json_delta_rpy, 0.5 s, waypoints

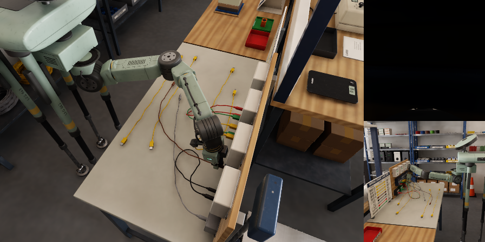R 854 -125 870, 19 10 -98, 0 -100 -10, 12. Base. Camera 882 -548 1664, -23 56 -79, 92 38 0

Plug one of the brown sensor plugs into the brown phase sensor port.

{"arm": {"rotation": {"roll": 0.0, "pitch": -0.1, "yaw": 0.1}, "grip": 0.20}, "base": {"forward": -0.2, "left": 0.0, "turn_left": 0.0}}
